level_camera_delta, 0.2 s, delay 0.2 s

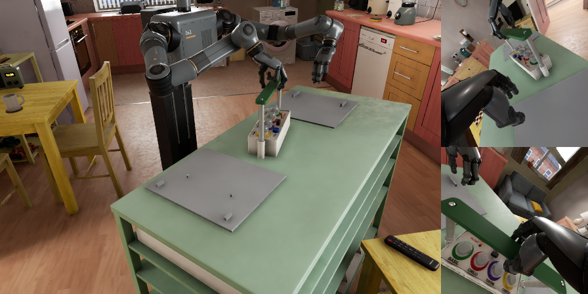R 178 412 1195, 0 100 -1, 94 0 -35, 48, tips 16 14 123, 26 78 125, 6 78 125, -13 40 63. L 418 462 1402, 0 100 0, 49 0 87, 43, tips 16 -17 124, 26 -76 125, 6 -76 124, -13 -40 66. Base. Camera 1512, -3 49 87, 100 5 0

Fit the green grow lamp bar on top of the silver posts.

R508477495t500500500i500500500m500499500r500500504 L500500500500500500501t500500500i500500500r500500499 B500500500
